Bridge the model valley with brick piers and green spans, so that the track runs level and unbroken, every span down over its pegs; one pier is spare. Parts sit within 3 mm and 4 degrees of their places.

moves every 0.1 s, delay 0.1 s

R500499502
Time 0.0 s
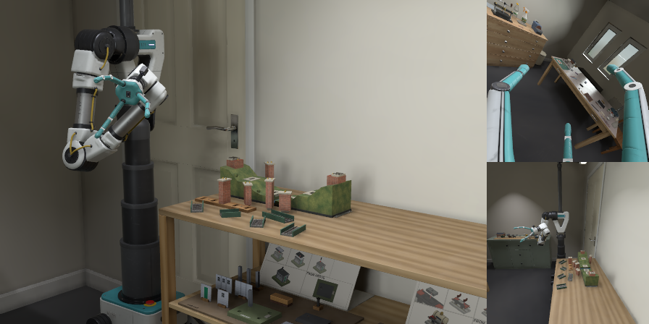C510 R407537708487526404401488510175t500404700i583548700m417548700e360585797

R500498502
R503497501499499501500
R508495499499497503500
R514493497498495505500e503499496
R521491496497493507500e506500496
R528489495496491510500e509500495
R535486494494489513500e510499492
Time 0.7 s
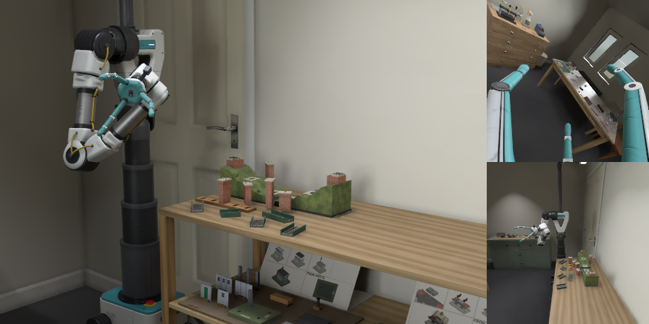C510 R411535707490523403402483506175t500404700i583548700m417548700e362585796

R541483494493487515500e512499490
R548480494491485518500e514498488
R555477495490483520500e516497487
R562473496487482522500e518496485
R567469498485481524500e520495483
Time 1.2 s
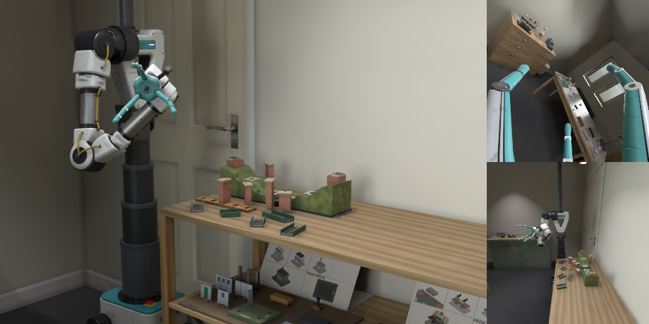C510 R429528704504513401408461491175t500404700i583548700m417548700e368584792

R573467502482481527500e522494482
R578464506479481529500e524492480
R583461511475480530500e525491479
R587458517471480531500e526489478
R589456524468481532500e527487477
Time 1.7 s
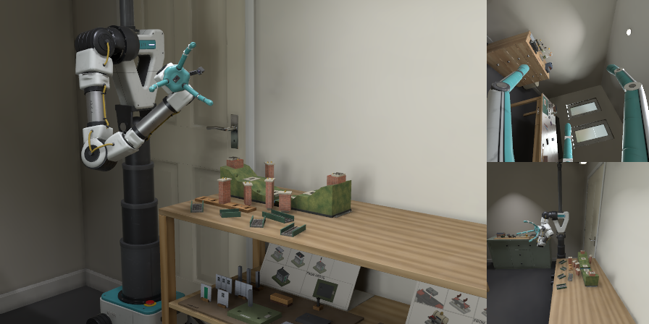C510 R462513704529494404434426485175t500404700i583548700m417548700e380581785

R590454531464482533500e528484476
R591453538460484533500e529482475
R591453546455485533500e530480474
R590454553451486531500e531477473
R587456560448488530500e531475473
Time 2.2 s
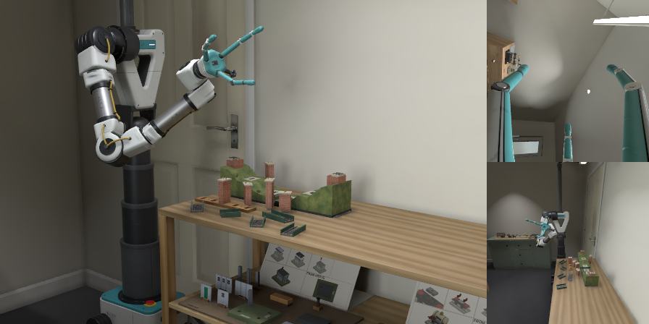C510 R502493717558470424476405519175t500404700i583548700m417548700e394575776

R583459566445489527500e531472472
R579464571441491525500e531469473
R573469575438492522500e530466473
R567474577435494518500e530463473
R560480578434494514500e529461473
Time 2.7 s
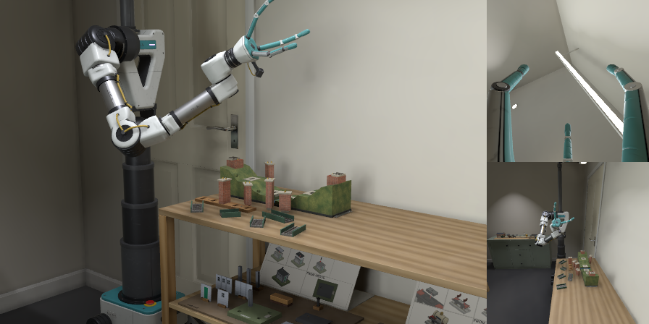C510 R538476746582454466503443582175t500404700i583548700m417548700e409564766

R553487577433495510500e528459474
R546493574432495506500e527456476
R539499570431495503500e526454477
R533504564432494499500e525452479
R526509558433493496500
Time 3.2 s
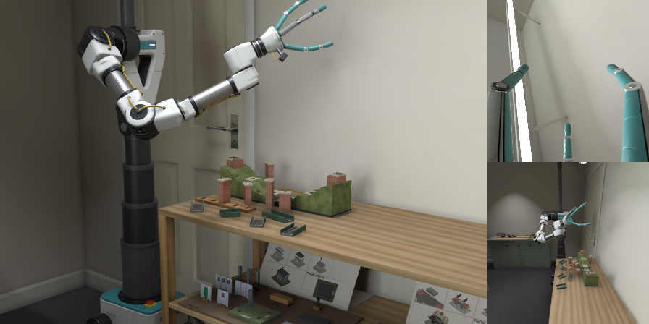C510 R561471781589458516500535594175t500404700i583548700m417548700e421547757

R519512550434491492500e521451483
R513515542436490490500e520449484
R508516533438489488500e518449486
R503516524441487486500e516449488
R498516516444486485500e514450490
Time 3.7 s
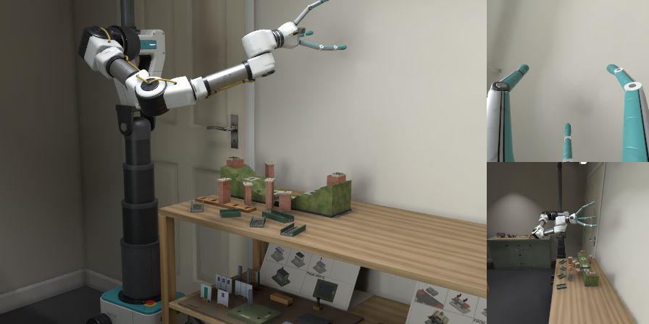C510 R569478803582483555502596527175t500404700i583548700m417548700e430528750

R494515509448484484500e512451492
R491512502451483484500e509452494
R488509496454482484500e509453496
R485506491457481484500e507454497
R483504487461481485500e506456498
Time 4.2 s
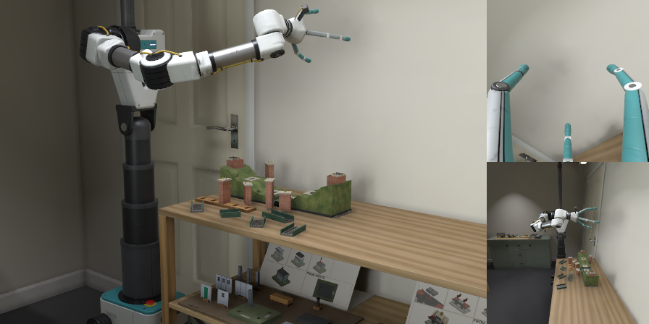C510 R566486807567515573527586457175t500404700i583548700m417548700e435508747

R481501483464480486500e503458500
R479497481467481487500e502460500
R478494480470481488500e502463501
R478491480474481489500e502465503
R478490480477482490500e503468504
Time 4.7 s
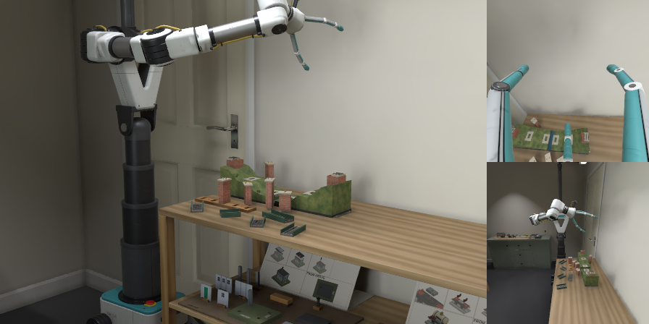C510 R558489800552541575557548433175t500404700i583548700m417548700e436491746

R479490481479483491500e501470504
R479489482482484492500e501473504
R480488484484486493500e499476503
R481488486486487494500e500479504
R484489488488489495500e500482504
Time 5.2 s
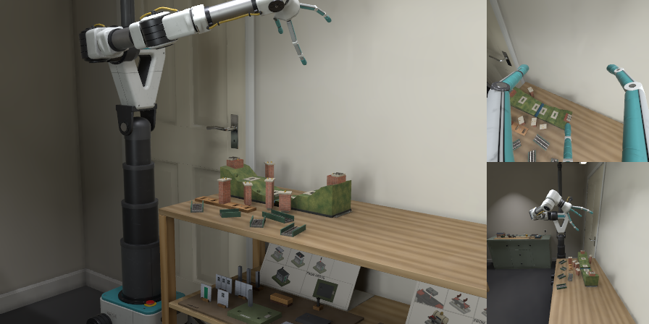C510 R548486791541556572577520440175t500404700i583548700m417548700e435479747

R486490490491490496500e502485505
R489491493493492497500
R491494495495494498500
R494495497496496498500
hold
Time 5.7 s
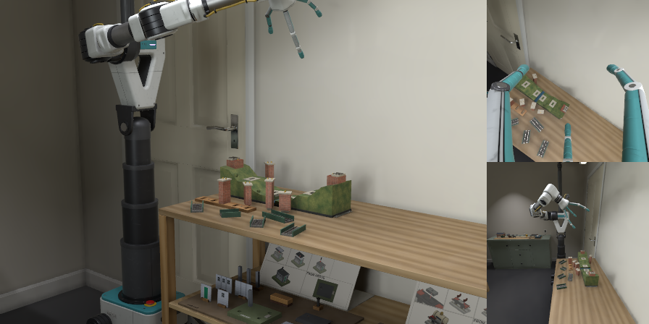C510 R542483786535563569586508449175t500404700i583548700m417548700e435473748

R498498501
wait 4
R499499503
R499498504
hold
hold
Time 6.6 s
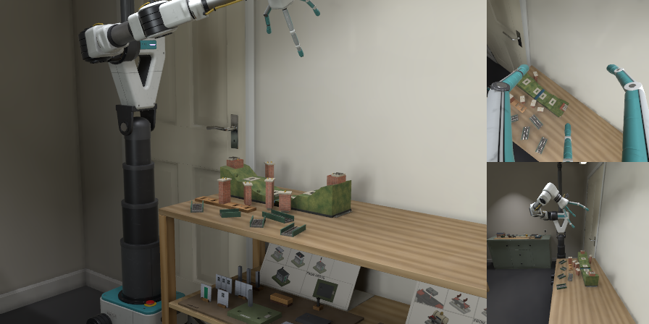C510 R541482785535564568587506451175t500404700i583548700m417548700e435472748

R499499503
hold
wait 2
R500501503
R500504503e502507501
R500509502e503514502
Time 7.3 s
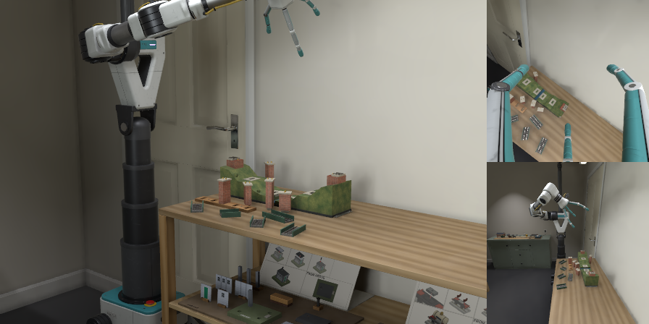C510 R541482786535564568587506451175t500404700i583548700m417548700e435472747

R499514502e503520502
R499519502e503525502
R499523502e503528501
R500526502e503533501
R500531502e502535499
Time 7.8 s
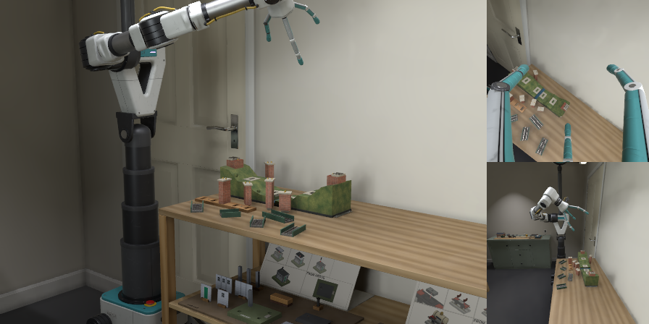C510 R541490786535564568587506451175t500404700i583548700m417548700e435480748

R500534502e502537498
R499532502e502534498
R499531502e502534498
R500528502e503532499
R500528502e503532499
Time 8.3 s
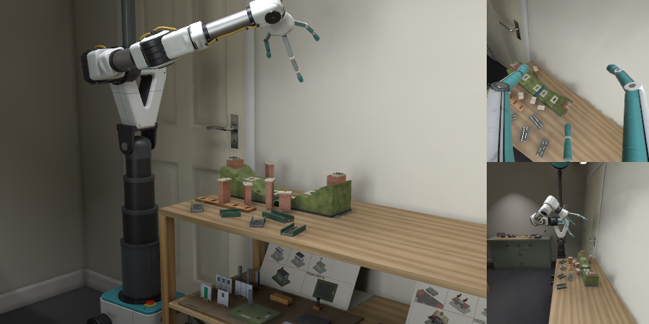C510 R541503786535564568587506451175t500404700i583548700m417548700e436494747

R500528502e503532498
R500527502e503531498
R500527502e503532497
R500528502500500501500e503533497
R500529502e503534496
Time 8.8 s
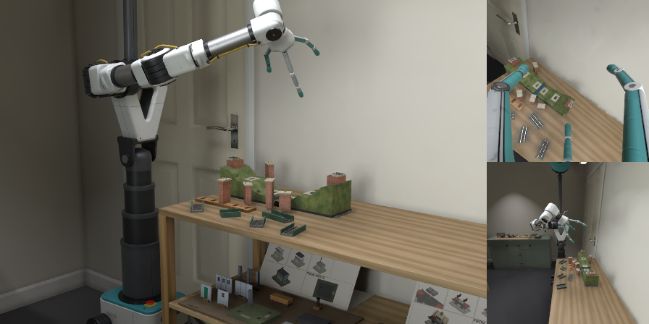C510 R541515786535564568587506451175t500404700i583548700m417548700e436507745

R500530501e503535495
R500530501e503536494
R500531501e503536493
R500530502e503536492
R500530501e503536492
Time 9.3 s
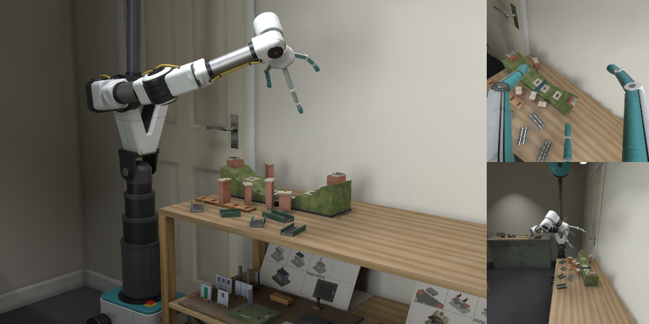C510 R542528785534564568587507450175t500404700i583548700m417548700e437521743

R500529501e503536491
R500529501501500500500e503536491
R500528502e503535491
R500525502e504533492
R499523502e504531492
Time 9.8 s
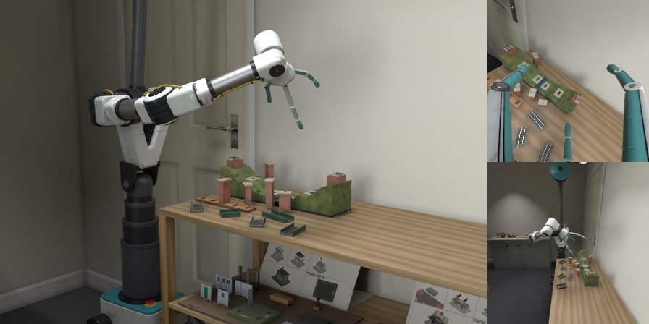C510 R542541785534564569587507450175t500404700i583548700m417548700e438536739

R499523502e504530492
R499523502e504529492
R500521502e505528492
R500523502e505531491
R500525502e506533490
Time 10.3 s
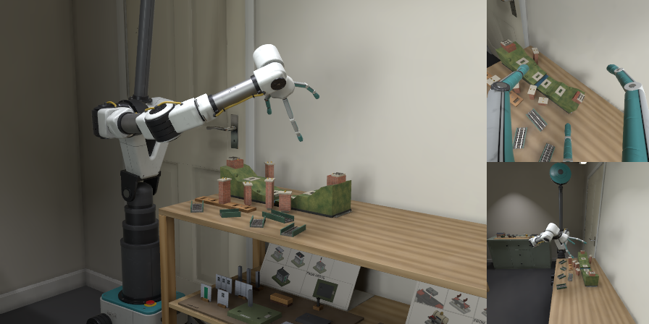C510 R542550785534564569587507450175t500404700i583548700m417548700e439548736

R499526502e506535490
R499523502e506533490
R498521502499500500500e507532490
R499519502e508531490
R499515502e508528491
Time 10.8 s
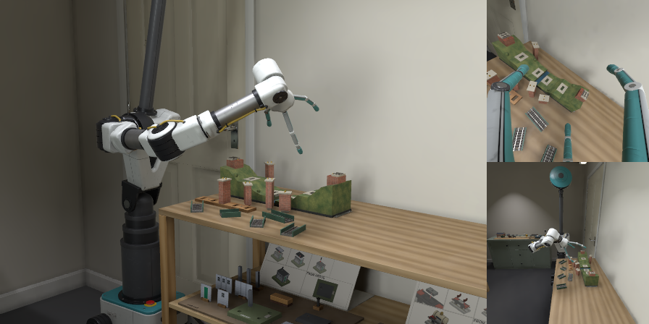C510 R542561786534564569586507450175t500404700i583548700m417548700e441561731

R498510503e506522494
Re504514497
hold
hold
R500501502
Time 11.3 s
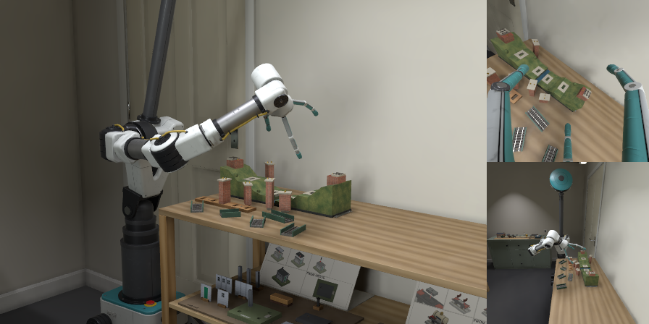C510 R541564786535564568586506450175t500404700i583548700m417548700e444569729

hold
hold
R499502507499499499500t500502500i498499500m502499500
R498504512499498499500t500508500i493496500m507496500
R498507517499497499500t500512500i490494500m510494500
R498508520499497500500t500511500i490494500m510494500
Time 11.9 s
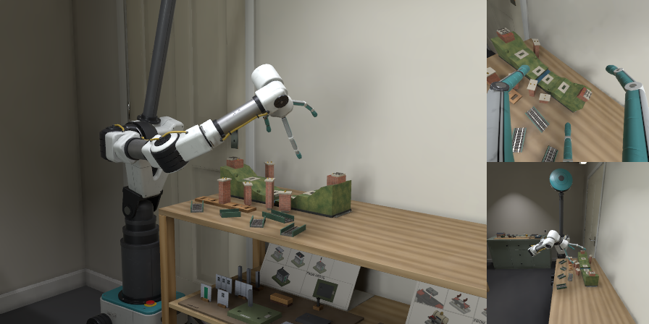C510 R541565787534564568587506451172t500408700i580546700m420546700e444570729

R497510524498496500500t500511500i490495500m510495500
R497512527498495500500t500511500i490495500m510495500
R496514532497493500500t500511500i491495500m509495500
R496516535497492500500t500511500i491494500m509494500
R496517539497490500500t500511500i491494500m509494500
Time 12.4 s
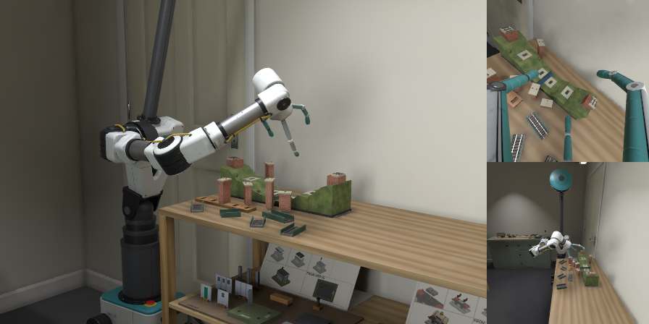C510 R539569797530566569590504456132t500428700i563537700m437537700e446572730

R495518541496489500500t500511500i490494500m510494500
R495518542496488499500t500511500i490494500m510494500
R495518543496487499500t500511500i490494500m510494500
R495518542497486499500t500512500i490494500m510494500
R496518541497486500500t500512500i490494500m510494500
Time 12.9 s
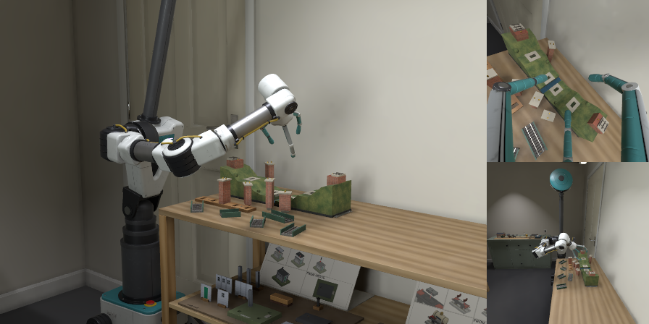C510 R537577813520570569596502471095t500446700i547527700m453527700e453575736

R496519541497486500500t500511500i490494500m510494500
R496518542497486499500t500510498i487493498m513493498
R495519543497486499500t500502500i499500500m501500500
R495519543497486499500t500505499i494497499m506497499
R495519543498486500500t500499501i502501501m498501501
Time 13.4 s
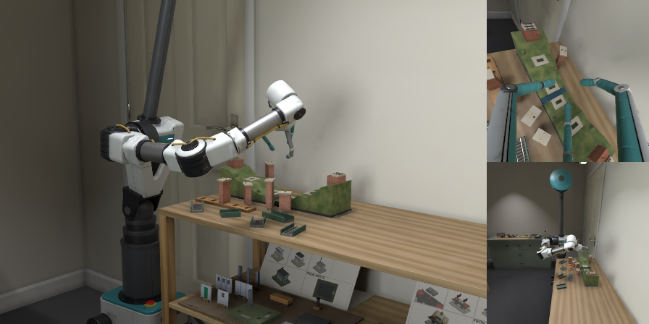C510 R534585830506572569600500491060t500463699i531518699m469518699e461577745

R496519542498486500500
R496518540499487500500
R496517537499489499500t500499500
R496516535499490499500
R496515534499490499500
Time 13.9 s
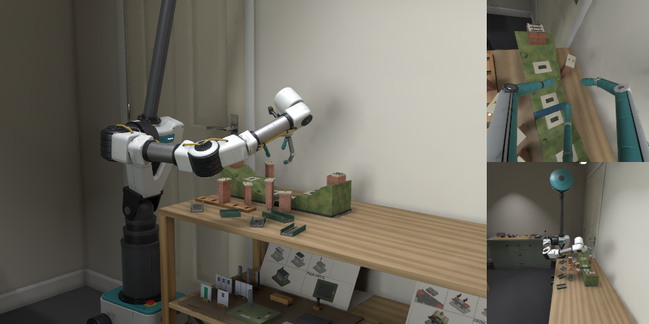C510 R532594846493574567599500511063t500462700i533519700m467519700e469579756

R496515533499491500500
R496513530500493500500
R496512527500494500500
R496512524500495500500
R497511522500496500500
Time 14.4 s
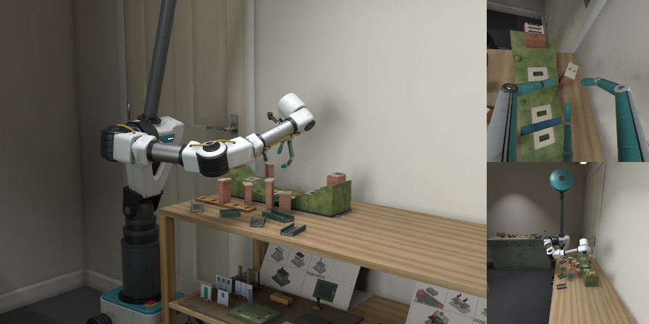C510 R530600859485575565597499523063t500462700i533519700m467519700e474582765

R497510519500497500500
R497508515500497500500
R497507513
R498507510
R498507508
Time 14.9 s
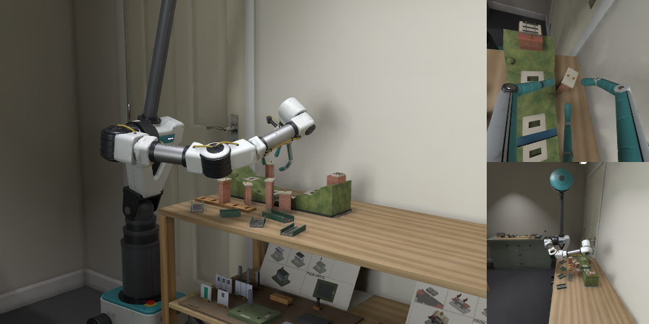C510 R529604866482574564596500528063t500462700i533519700m467519700e476584770

hold
R499502504
hold
hold
hold
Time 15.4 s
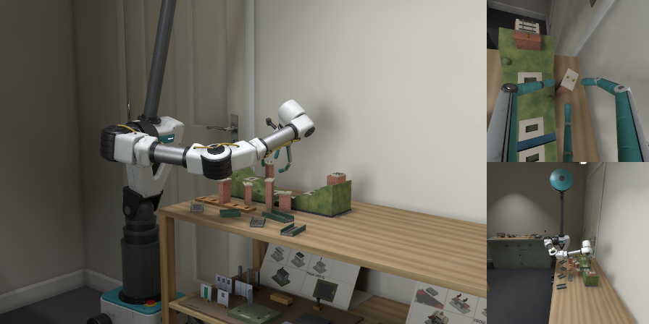C510 R528606868482575564596500528063t500462700i533519700m467519700e476585771

hold
hold
R500499500
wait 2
R499506505
R498512511500499500500
R497518516
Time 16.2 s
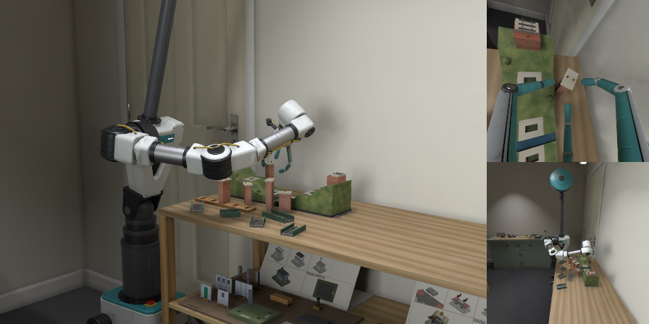C510 R528607868482574564596500528063t500462700i533519700m467519700e476585771

R496519518
R495516516499500500500
R496513513
hold
R498503504
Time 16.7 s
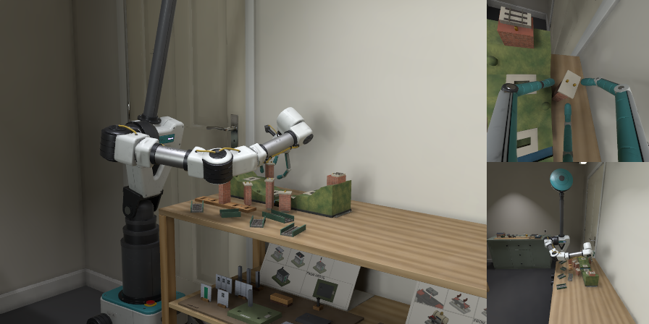C510 R527614874481575564596500529063t500462700i533519700m467519700e477589773

R499500502
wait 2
Rt500506500i495497500m505497500
Rt500511500i490494500m510494500
Rt500512500i489494500m511494500
Rt500512500i489494500m511494500
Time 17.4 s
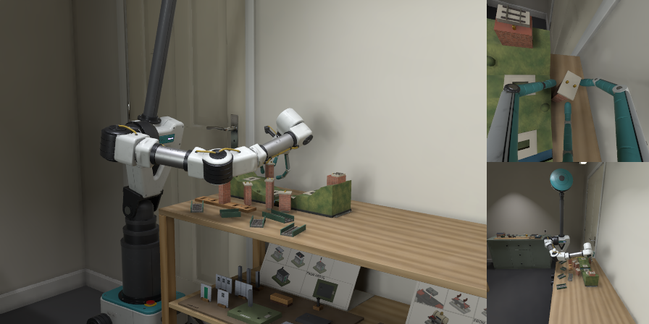C510 R527614875481575564596500528052t500468700i528516700m472516700e477589774

Rt500512500i489494500m511494500
Rt500507498i491494497m509494497
Rt500516494i480487491m520487491
Rt500528488i470480484m530481484
Rt500531487i474480486m526480486
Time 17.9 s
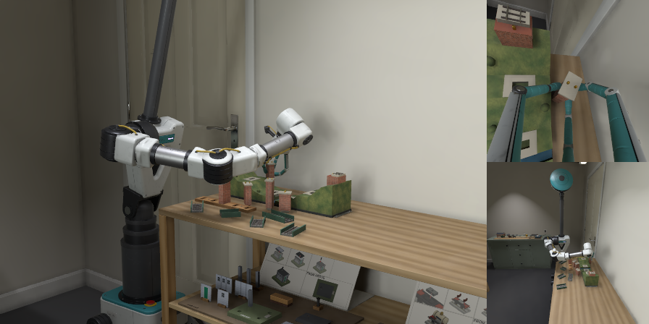C510 R527614875481575564596500529021t500479699i511509697m489509697e477589774

Rt500534487i482478490m518479490
R500494501t500530489i484476490m516476490
R500485500
R506477495499503500500i485475489m515475489
R516473486498508500500
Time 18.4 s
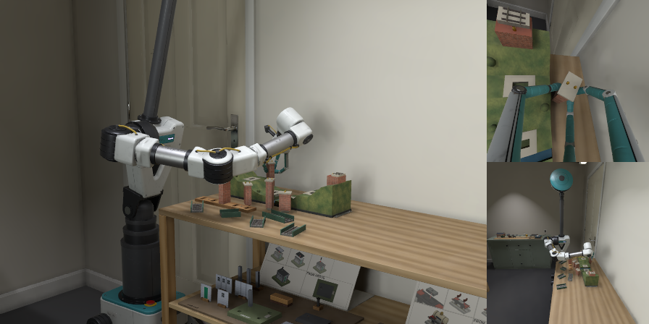C510 R527613875481575564596500528013t500480698i504509696m496509696e477589774

R528474476497515501500t500532488i487475490m514475490
R537476468496523501500m513475490
R540479463496529501500t500532487i488475490m512475490
R538481459496533500500i489475490m511474490
R531485455498535500500
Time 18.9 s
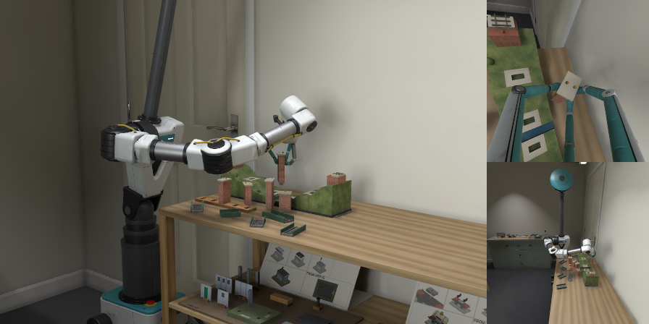C510 R539603865495577563600502506013t500479699i504508696m496508696e476580770

R520488451499535500500t500534487i491475491m509475491
R506493449501534500500
R492497451502531499500i492475492m507474492e463499445
R482502455503526499500i493474492m506474492
R478505461503521499500
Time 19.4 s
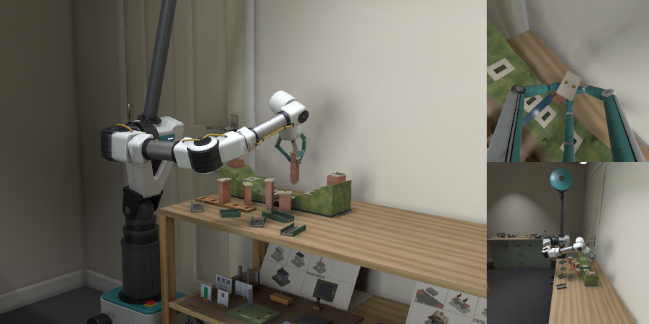C510 R549599844525578557591502458013t500478699i505507696m496507696e466576751

R479508468503517500500
R484512476502513500500t500535486i495474492
R489514485501508500500
R494514493
R498511498500502501500
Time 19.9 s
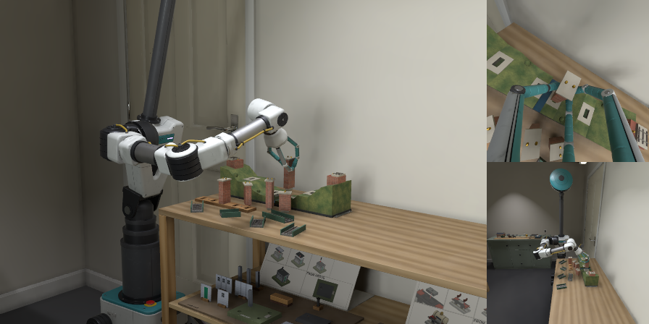C510 R542603830540575552578503437012t500477699i505506696m495506696e453579736

hold
R500502502
hold
hold
hold
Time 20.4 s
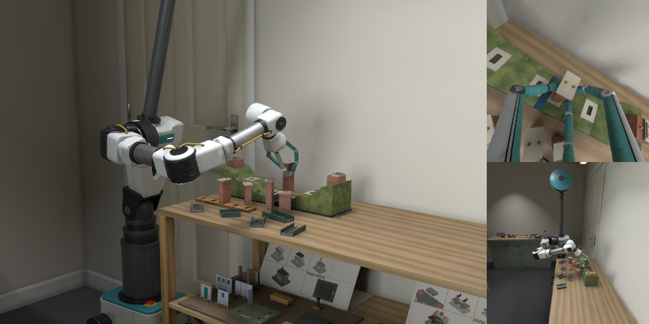C510 R542606830540576552576504436012t500477699i505506696m495506696e452580735

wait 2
R500499501500500499500
R501500502499500498500
R502501502
R502502502
R501503502499501499500
R500504501t500537485i495475492m505475492
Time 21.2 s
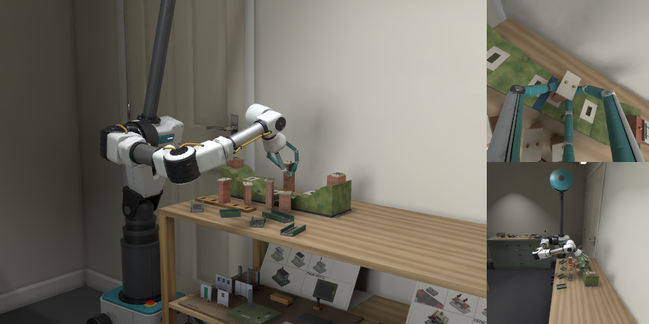C510 R542606830541575551577502436012t500477699i505506696m495506696e452580735

R500504501
R500505501
R500505502
R499505502
R499505502
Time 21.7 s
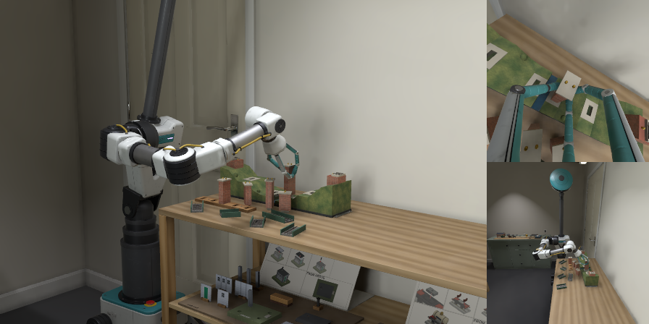C510 R543609830542575550576501435012t500477699i505506696m495506696e451581735

R500505501
R500505501
R500505501
R499504502
hold
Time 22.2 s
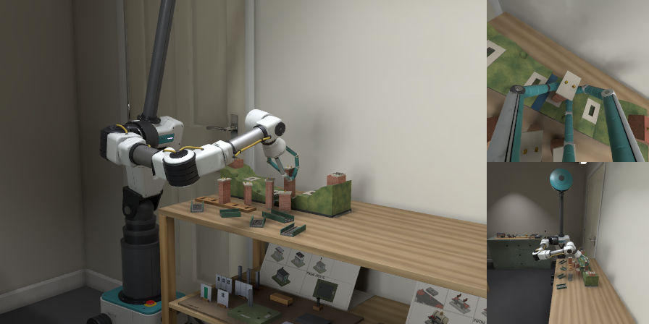C510 R543611830542575551576501435012t500477699i505506696m495506696e451583735

hold
R500500501
hold
hold
Ri495476493m505476493
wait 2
Rt500519494i495491497m505492497
Rt500499500i499500500m500499500
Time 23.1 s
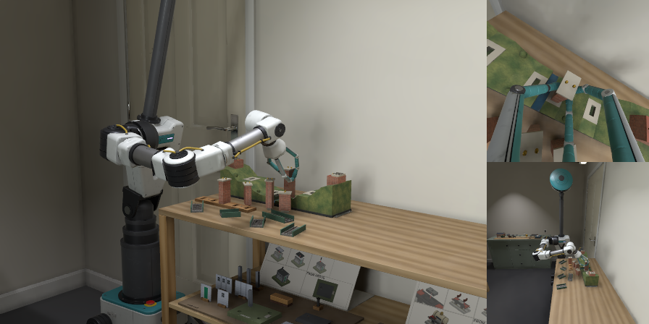C510 R543612830542575551576501435012t500477699i505506696m495506696e451583735

Ri501500500m499500500
Rt500498500i501500500m498500500
Rt500499500i502500500m498500500
Rt500498500i503501500m497501500
Rt500491500i515507501m485507501
Rt500485500i521510502m479510502
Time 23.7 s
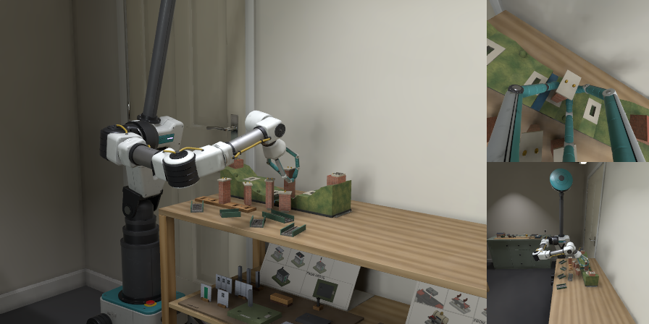C510 R543612830542575550576501435019t500473699i508508697m493508697e451583735

Rt500490500i518508502m482508502
Rt500498500
Rt500503501i504501501m496501501
Rt500504501
R498496499
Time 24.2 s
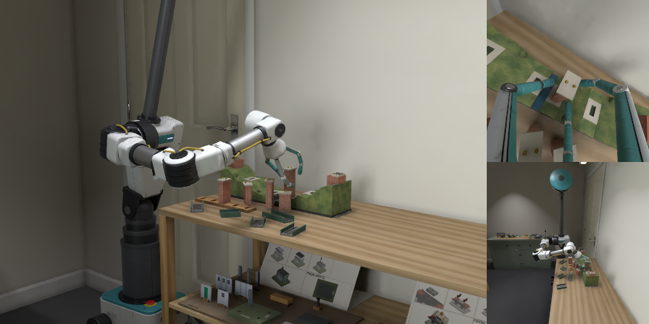C510 R543612830542575550576501435058t500462699i529518699m471517699e451583735

R495490495t500501500m499500500
R490483486500498500500
R484479477500495500500
R478481468501490500500
R472487460501484499500
